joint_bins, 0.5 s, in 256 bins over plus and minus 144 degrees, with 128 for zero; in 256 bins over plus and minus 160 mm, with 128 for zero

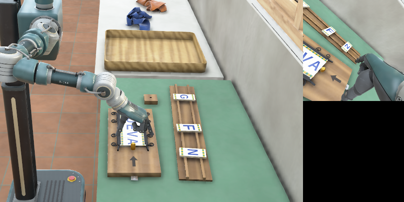R joints 59 108 -67 101 102 -44 -9, 411 -532 152, 1 -1 -100, 100 3 1, 72, tips 15 -12 123, 15 106 123, 7 43 74, -10 40 66, -21 40 59. Torso joints 692. Base. Camera 312 -1788 1029, 10 86 -51, 99 -8 6

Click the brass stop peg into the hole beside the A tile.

128 128 128 128 128 128 128 192 128 128 128 128 128 128 128 128 128 128 128 128 128 127 129 128 128 128 128
